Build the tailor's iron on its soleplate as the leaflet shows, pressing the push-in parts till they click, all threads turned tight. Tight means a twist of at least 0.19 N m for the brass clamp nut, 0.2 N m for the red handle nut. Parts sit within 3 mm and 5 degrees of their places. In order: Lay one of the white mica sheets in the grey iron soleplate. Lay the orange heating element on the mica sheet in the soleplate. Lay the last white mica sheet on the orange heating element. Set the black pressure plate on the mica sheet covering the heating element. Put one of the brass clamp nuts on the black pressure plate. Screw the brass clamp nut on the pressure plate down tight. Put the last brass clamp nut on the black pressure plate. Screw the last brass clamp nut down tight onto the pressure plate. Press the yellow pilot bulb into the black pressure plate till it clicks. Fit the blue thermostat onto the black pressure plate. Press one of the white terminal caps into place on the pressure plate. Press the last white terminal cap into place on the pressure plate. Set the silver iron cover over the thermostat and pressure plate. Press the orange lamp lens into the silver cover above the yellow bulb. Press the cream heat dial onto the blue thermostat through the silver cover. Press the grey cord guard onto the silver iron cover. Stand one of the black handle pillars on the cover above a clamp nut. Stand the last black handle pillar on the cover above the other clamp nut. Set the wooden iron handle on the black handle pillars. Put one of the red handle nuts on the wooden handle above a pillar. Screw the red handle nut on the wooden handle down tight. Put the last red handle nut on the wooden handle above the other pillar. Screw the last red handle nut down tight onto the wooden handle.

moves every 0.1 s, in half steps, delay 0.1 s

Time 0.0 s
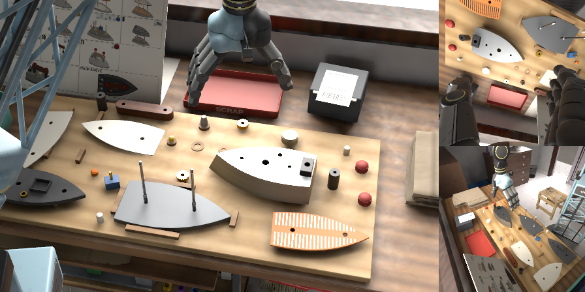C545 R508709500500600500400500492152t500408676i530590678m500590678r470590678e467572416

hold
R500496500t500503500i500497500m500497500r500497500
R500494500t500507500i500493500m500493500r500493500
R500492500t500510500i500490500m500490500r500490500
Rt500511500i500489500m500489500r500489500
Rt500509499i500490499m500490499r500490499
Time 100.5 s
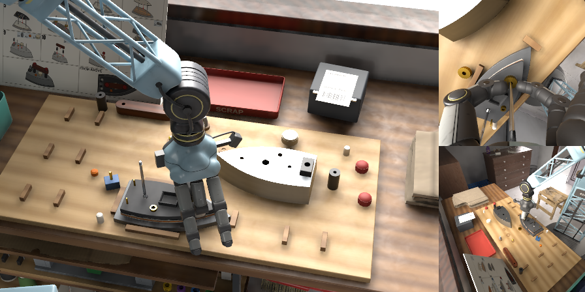C545 R485757467500600496522496402014t500481655i530626655m500518662r470629653e403607457

R503508500499602498500e469546529
R501506502499600498500e471542525
R501502502499598498500
R501498502500570500500
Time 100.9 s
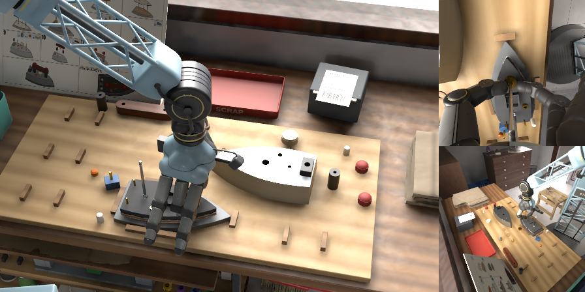C545 R484757467498600497456496411014t500481655i530626655m500518662r470629653e397614461

R503496500500502500500
R503494500500438500500e509482488
R503494500500406500500
R501496502500402500500
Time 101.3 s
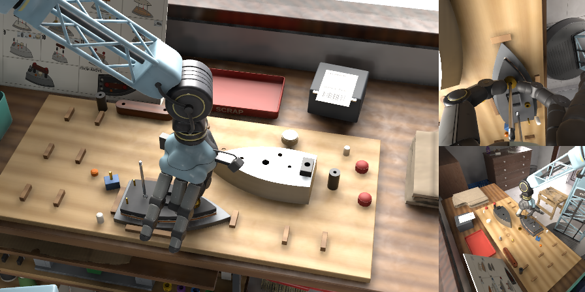C545 R485756467498600496463496407016t500479658i530626655m500518662r470629653e396615461

R503498500500402500500
R503500500500402500500e527466479
R503500500500402500500
R500498500500402500500
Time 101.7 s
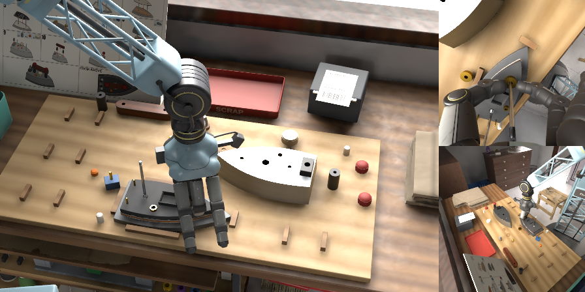C545 R485756467501600496530496405016t500479658i530626655m500518662r470629653e402607457

R502498499500402500500
R503498500500402500500
R501500502500402500500
R501500502500402500500
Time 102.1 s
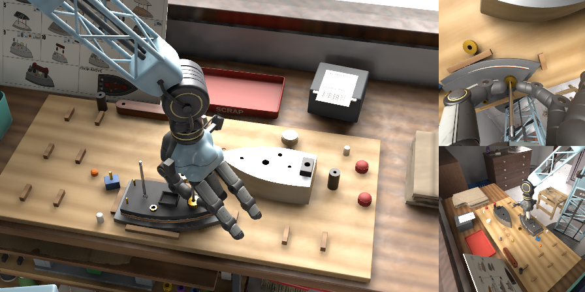C545 R486756467503600497584496446016t500479658i530626655m500518662r470629653e410600451

R501500502500400500500e547468467
R501500502500398500500
R501500502500396500500
R501498502500396500500
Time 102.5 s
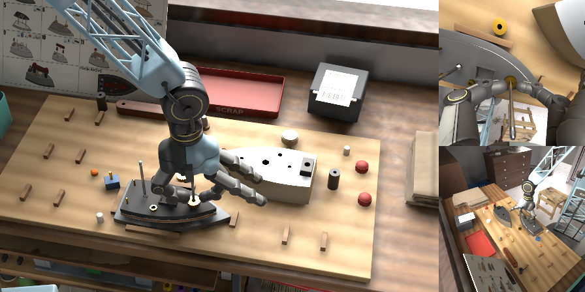C545 R486756468505600500599495513016t500479658i530626655m500518662r470629653e420593444

R498498501500392500500
R497500502500390500500
R498500501501388502500
R500500500500388503500e561486464
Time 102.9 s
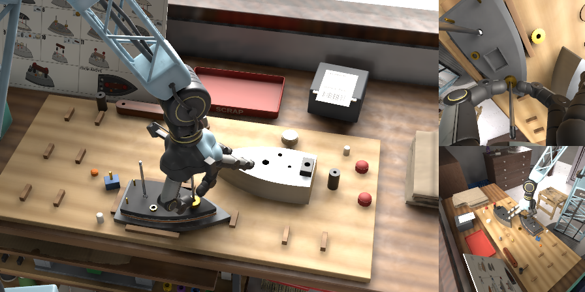C545 R486756468504600503562495578016t500479658i530626655m500518662r470629653e432588436

R500500500498388501500
R496500501500386500500
R497502500500384500500
R499506498500384503500
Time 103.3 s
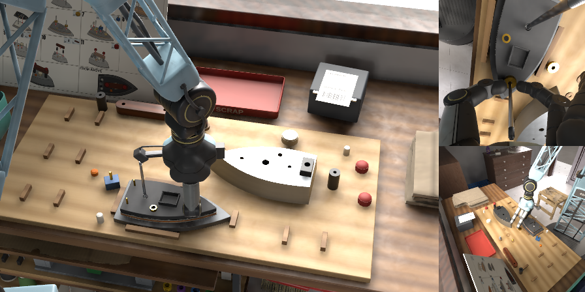C545 R485756468501600504488496599016t500479658i530626655m500518662r470629653e443585429

R500512500500442503500
R500518500501534502500
R501520502502602499500
R500518500500624500500
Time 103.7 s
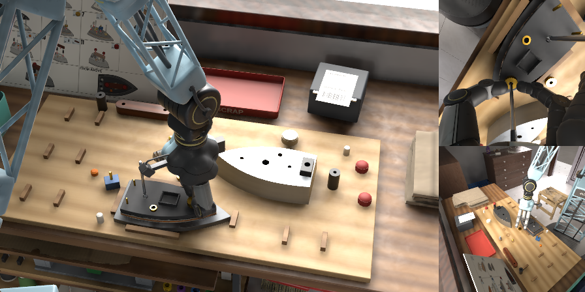C545 R485757468500600504470496595015t500481655i530626655m500519662r470629653e450585426

R500516500500624500500t500499502e440518550
R497514500500622500500e436520551
R494514502500618500500e435522549
R498512501502616499500t500498504
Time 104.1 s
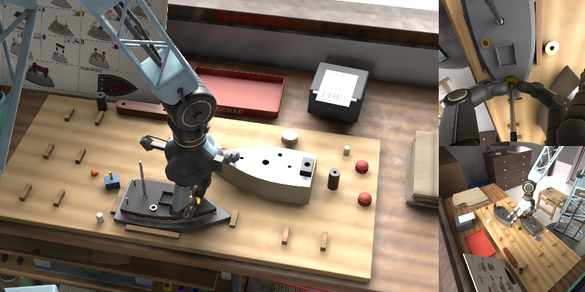C545 R486758468502600503550496587015t500482653i530626655m500519662r470629653e439587434

R500512500500614497500
R498512501500612497500
R498512504499610498500
R501512504499608498500t500498504i500498502
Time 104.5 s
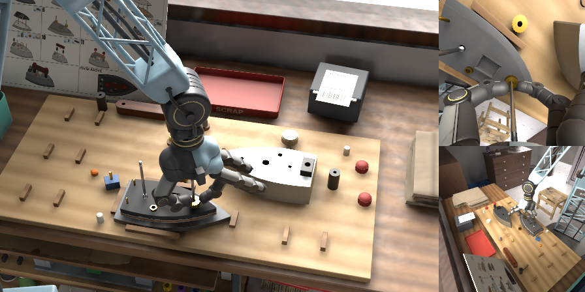C545 R486758467504600501596496528014t500482653i530626655m500519662r470629653e427591441

R501512504500608497500e435544549
R501510504500606497500i500500501
R501512502500604497500i500501499
R502512503499602498500t500498503
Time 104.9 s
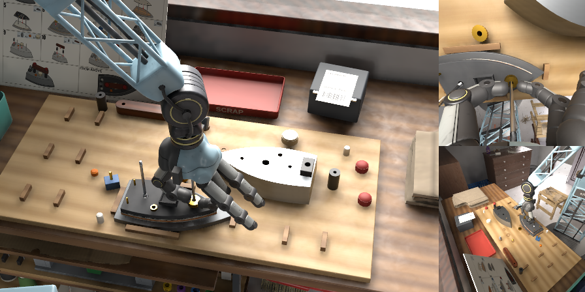C545 R485758466503600498591497458014t500482653i530626656m500519662r470629653e415598449

R502508503498600497500
R504502505498598497500e445548537
R502496503499594498500
R501494502499568498500i500503497
